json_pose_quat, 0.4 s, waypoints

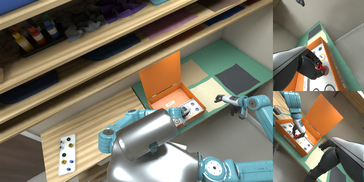R 471 -327 263, 0 0 -100, 63 78 0, 96, tips 15 -12 123, 21 106 124, 4 106 125. L 440 -114 93, 0 0 -100, -87 49 0, 16, tips 13 -31 125, 20 -62 125, 3 -62 125. Base. Camera -56 -77 1178, 48 29 -83, 29 -94 -16
{"right": {"position": [0.471, -0.327, 0.263], "rotation": [0.002, -0.334, -0.943, -0.001], "gripper": 0.096, "thumb": [0.015, -0.012, 0.123], "index": [0.021, 0.106, 0.124], "middle": [0.004, 0.106, 0.125]}, "left": {"position": [0.440, -0.114, 0.093], "rotation": [0.000, 0.507, -0.862, -0.001], "gripper": 0.016, "thumb": [0.013, -0.031, 0.125], "index": [0.020, -0.062, 0.125], "middle": [0.003, -0.062, 0.125]}, "base": [0.000, 0.000, 0.000]}

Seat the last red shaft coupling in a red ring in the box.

{"right": {"rotation": [0.001, -0.335, -0.942, -0.002]}, "left": {"position": [0.439, -0.113, 0.085], "gripper": 0.001, "thumb": [0.016, -0.055, 0.116], "index": [0.020, -0.044, 0.118], "middle": [0.004, -0.055, 0.123]}}
